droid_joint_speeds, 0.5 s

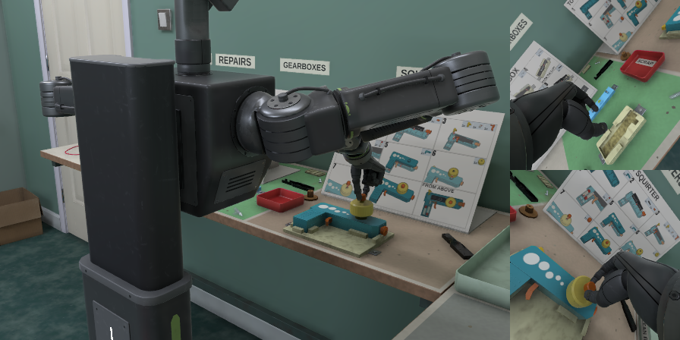R joints 110 43 -125 131 47 -67 101, 456 -132 903, 0 0 -100, 100 0 0, 6, tips 12 26 104, 13 52 105, 5 38 53, -9 35 47, -18 35 43. L joints 116 99 -120 134 69 -56 26, 401 334 937, 0 0 -100, -97 26 0, 13, tips 13 -21 104, 13 -58 105, 6 -36 62, -9 -33 55, -18 -33 50. Torso joints 680. Base. Camera -602 -738 1323, 71 64 -29, 67 -74 -1

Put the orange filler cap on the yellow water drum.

[-0.02, 0.00, 0.00, -0.01, -0.03, 0.00, 0.01, 1.00, 0.000, -0.008, 0.004, -0.001, 0.011, 0.005, 0.000, 0.000, 0.000, 0.000, 0.000, 0.000, 0.000, 0.000, 0.000, 0.00, 0.00, 0.00, 0.00, 0.00, 0.00, 0.00, 0.83, 0.000, 0.000, 0.000, 0.000, 0.000, 0.000, 0.000, 0.000, 0.000, 0.000, 0.000, 0.000, 0.000, 0.000, 0.000, 0.000, 0.000, 0.000, 0.000]
